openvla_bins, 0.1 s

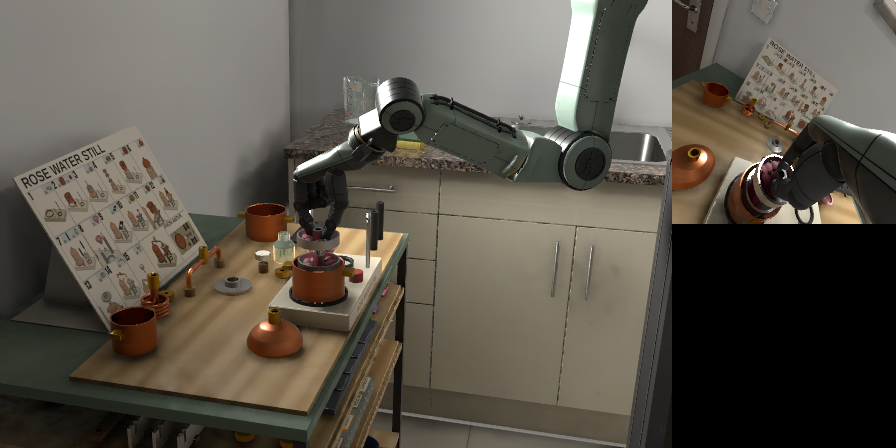R -30 6 1406, -6 93 36, -86 -23 45, 4, tips 20 39 148, 21 71 150, 8 54 75, -14 52 67. Base. Camera 1504, 1 -94 -33

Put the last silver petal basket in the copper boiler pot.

128 130 129 128 128 128 0 128 128 128 128 128 128 128 128 128 128 128 128 128 128 128
